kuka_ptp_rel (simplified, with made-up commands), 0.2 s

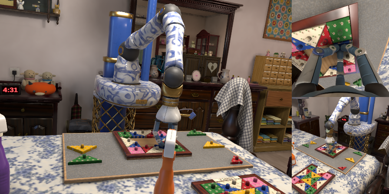R joints -19 54 -23 95 31 37 25, 560 22 43, 1 -1 -100, 71 -71 1, 5, tips 0 -11 146, 9 4 146, -9 4 146. Torso joints 470. Base. Camera 1343 -388 388, -91 36 -20, 35 93 10

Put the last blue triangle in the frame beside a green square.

GRIP(1.2)
SET_thumb({thumb_x 0.0, thumb_y -1.4, thumb_z 1.1})
SET_index({index_x 1.3, index_y 0.9, index_z 1.2})
SET_middle({middle_x -1.8, middle_y 0.5, middle_z 1.2})
